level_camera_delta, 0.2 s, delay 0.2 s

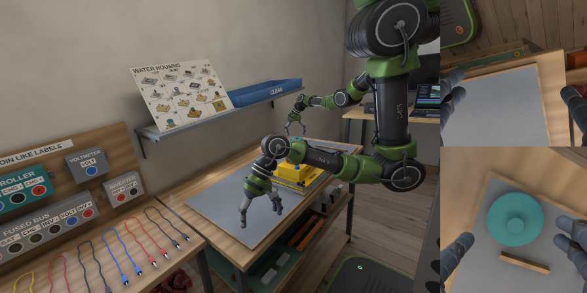R 473 514 1439, 4 100 -2, 95 -5 -32, 91, tips 0 -54 145, 12 55 146, -12 53 146. L 61 461 548, 0 100 -1, -92 -1 -38, 109, tips 0 64 146, 12 -63 147, -12 -63 147. Base. Camera 586, -5 35 94, 99 16 0

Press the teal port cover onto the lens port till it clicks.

R501510499500500500482t500510500i500490500m500490500 L500500500500500500501t500500500i500500501m500500500 B500500500
